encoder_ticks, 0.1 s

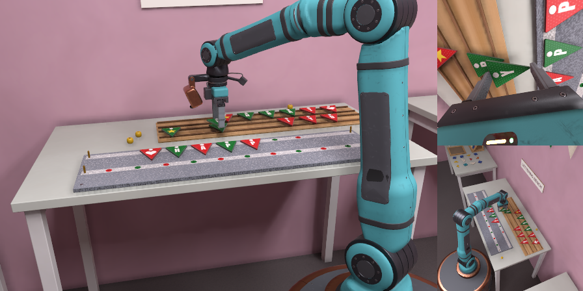R joints -19 3 106 0 70 -60, 640 195 66, 0 0 -100, -98 19 0, 82. Camera -554 694 499, 86 -36 -38, -39 -92 -3
1836,2082,3259,2048,2849,1361,82

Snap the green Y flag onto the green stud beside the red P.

1870,2008,3338,2048,2844,1333,72
